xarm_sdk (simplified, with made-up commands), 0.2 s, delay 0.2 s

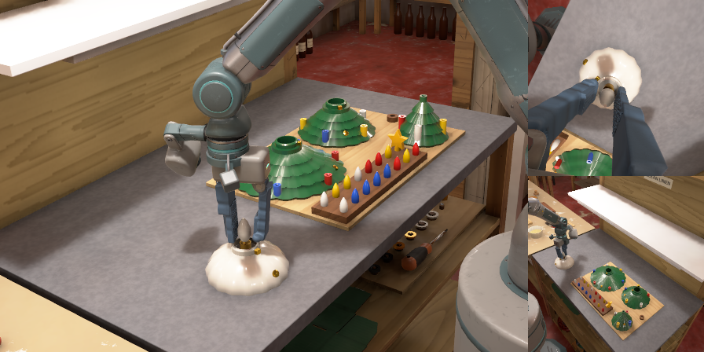R 416 318 75, 0 -1 -100, 79 61 0, 30. Camera -447 891 690, 72 -53 -45, -61 -79 -6
arm.set_servo_cartesian([416.3, 317.7, 74.8, -179.8, 0.6, 127.7])
arm.set_gripper_position(279)

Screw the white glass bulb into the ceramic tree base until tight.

arm.set_servo_cartesian([405.8, 322.6, 74.6, -179.6, 0.2, 181.1])
